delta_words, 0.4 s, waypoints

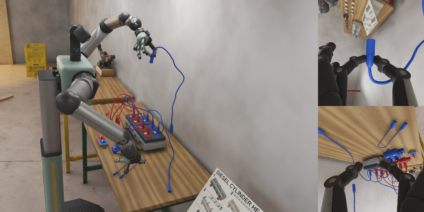R -54 846 1239, 13 73 67, -98 -1 20, 34, tips 0 -26 144, 23 102 129, 0 25 146, -23 103 129. L -10 305 1484, 49 59 -63, 73 11 67, 10, tips 0 13 144, 23 -77 145, 0 -15 146, -23 -77 145. Base. Camera 1026, 3 38 92, 100 -9 0

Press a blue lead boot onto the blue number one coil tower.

R right 0 open 1i500500500m500500501r500501500 L left 53 down 37 near 25 tipaway 6 cw 11 tipright 3 close 10t500477488i500502501m500540474r500502501 B500500500
